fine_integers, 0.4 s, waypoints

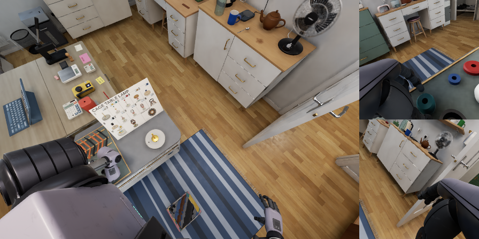R 387 -375 157, 21 12 -97, 91 34 23, 96, tips 15 -12 123, 26 106 124, 5 106 125, -16 106 122, -40 102 103. L -117 364 32, -31 15 -94, 36 93 3, 26, tips 15 -18 125, 23 -75 125, 5 -44 74, -11 -40 67, -27 -37 60. Base. Head 44 67. Camera 202 40 1008, 28 27 -92, 69 -72 0
38730,-37505,15747,17161,24860,3290,9600,1502,-1212,12304,2593,10550,12441,500,10638,12530,-1611,10625,12172,-3973,10206,10316,-11734,36414,3155,-5097,-27581,-1321,2609,1516,-1795,12488,2296,-7450,12541,500,-4359,7403,-1129,-4009,6661,-2692,-3705,5967,0,0,0,7680,11719

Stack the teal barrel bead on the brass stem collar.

38728,-37507,15783,17162,24864,3294,9600,1499,-1201,12307,2591,10539,12445,500,10631,12533,-1610,10615,12175,-3972,10200,10320,-12012,36564,2355,-4973,-27558,-1231,1515,1516,-2495,12388,2191,-6495,12542,500,-4371,7412,-1138,-3989,6559,-2711,-3694,5967,16,1,1,7680,11719
